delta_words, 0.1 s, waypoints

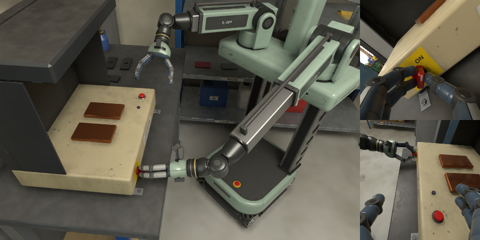R -92 563 850, -17 58 -80, -98 -14 10, 116, tips 0 -67 146, 12 66 147, -12 66 148. L -105 706 515, -97 21 8, 21 69 69, 9, tips 0 14 145, 12 -14 146, -12 -11 147. Camera 775, 1 68 73, 100 -2 0

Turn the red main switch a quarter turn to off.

R right 11 up 13 near 1 ccw 4 open 10t500492499i500508499m500507499 L right 1 tipaway 0 close 9t500487495i500509496m500509496
